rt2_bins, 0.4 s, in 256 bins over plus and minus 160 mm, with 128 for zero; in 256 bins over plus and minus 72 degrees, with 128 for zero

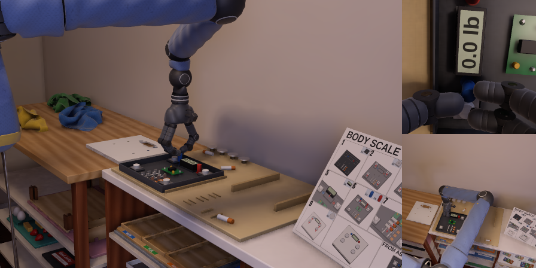R 758 17 56, -1 0 -100, -100 -1 1, 6, tips 0 -17 159, 15 14 161, -15 10 159. Base. Camera -241 -1405 588, 59 77 -26, 80 -61 2

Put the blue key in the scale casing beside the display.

0 128 128 119 128 127 128 245 128 125 129 128 132 130 128 129 128 128 128 128
